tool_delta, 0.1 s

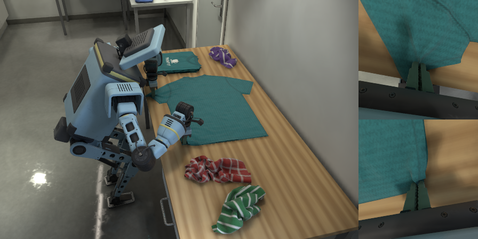R 29 1095 1139, 0 100 -1, 22 -1 -98, 3. L -164 1093 1569, 0 100 1, 22 1 -98, 3. Base. Camera 1893, 0 64 77, 100 0 0

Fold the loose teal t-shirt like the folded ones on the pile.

R500500490501500494533 L501501490500500489533
